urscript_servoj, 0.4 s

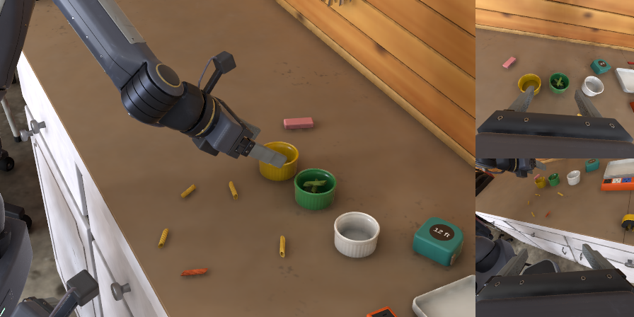R joints -5 19 -4 106 37 57 93, 440 -71 139, 5 75 -66, 93 -28 -24, 110. L joints 47 18 51 118 78 -55 109, 500 375 122, 59 51 -63, 69 -72 7, 82. Torso joints 497. Camera 793 -593 861, -26 75 -60, 95 33 -1
servoj([-0.0947, 0.3295, -0.0751, 1.8451, 0.6396, 0.9947, 1.6228]) # right
rq_move(0) # right
servoj([0.8221, 0.3084, 0.8972, 2.0674, 1.3534, -0.9613, 1.9069]) # left
rq_move(65) # left
set_torso([0.497])

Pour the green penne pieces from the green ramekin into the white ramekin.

servoj([-0.0954, 0.3261, -0.0752, 1.8474, 0.6386, 0.9959, 1.6234]) # right
servoj([0.6292, 0.6061, 0.7735, 1.8355, 1.2771, -1.2224, 1.9276]) # left
